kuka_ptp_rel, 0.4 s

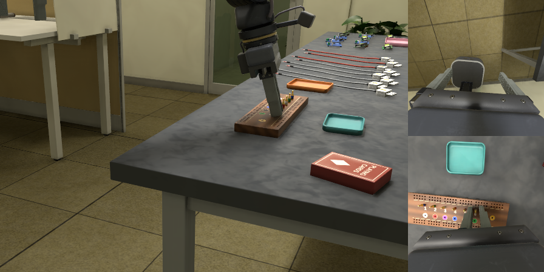R joints 21 70 -20 32 -12 57 46, 642 -545 831, 11 -27 -96, -92 -38 0, 15. L joints -45 49 -9 83 -10 61 45, 437 -89 986, 0 0 -100, 0 -100 0, 110. Torso joints 539. Camera -120 -908 1065, 78 53 -33, 57 -82 2

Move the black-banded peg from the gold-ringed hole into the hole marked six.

R: PTP_REL {A1 -0.73, A2 -1.94, A3 -0.08, A4 0.72, A5 -0.04, A6 1.31, A7 -0.25}
L: PTP_REL {A1 0.00, A2 -0.02, A3 0.00, A4 0.05, A5 0.00, A6 -0.04, A7 0.00}
